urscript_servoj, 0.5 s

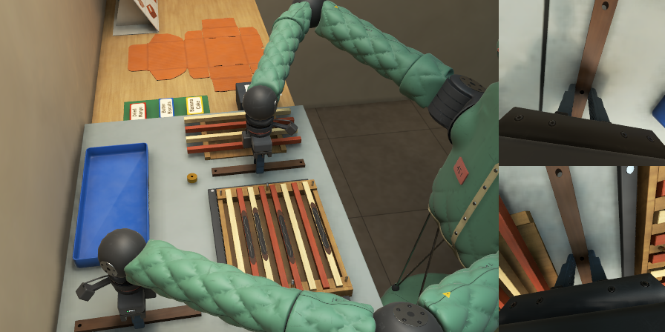R joints 111 56 -105 122 -79 86 -114, 643 -233 15, 0 0 -100, 2 100 0, 25. L joints 105 28 -107 68 -74 85 37, 980 187 14, 0 0 -100, -2 -100 0, 25. Torso joints 448. Camera 865 814 966, -14 -73 -67, -98 18 0
servoj([1.9348, 0.9709, -1.8305, 2.1360, -1.3852, 1.4926, -1.9843]) # right
rq_move(198) # right
servoj([1.8272, 0.4846, -1.8751, 1.1851, -1.2971, 1.4817, 0.6395]) # left
rq_move(198) # left
set_torso([0.448])

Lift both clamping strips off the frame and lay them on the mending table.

servoj([1.9346, 0.9683, -1.8313, 2.1351, -1.3863, 1.4953, -1.9829]) # right
rq_move(163) # right
servoj([1.8271, 0.4856, -1.8755, 1.1867, -1.2975, 1.4823, 0.6402]) # left
rq_move(163) # left
